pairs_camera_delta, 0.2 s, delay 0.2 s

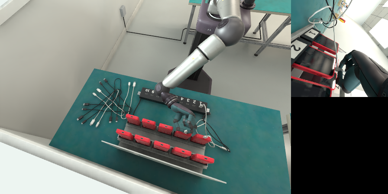R 174 160 575, -11 93 -36, 97 2 -25, 0, tips 15 36 105, 18 56 109, 7 45 63, -10 43 56, -22 42 51. Base. Camera 754, -6 -45 -89

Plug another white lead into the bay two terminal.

position x=-3 y=+0 z=+3 rotation rx=-2.6 ry=+6.0 rz=+1.5 grip=+1 thumb thumb_x=+5 thumb_y=+17 thumb_z=-10 index index_x=+5 index_y=-20 index_z=-14 middle middle_x=+0 middle_y=+0 middle_z=+0 ring ring_x=+0 ring_y=+0 ring_z=+0 little little_x=+0 little_y=+0 little_z=+0 | base forward=+0 left=+0 turn_left=+0.0
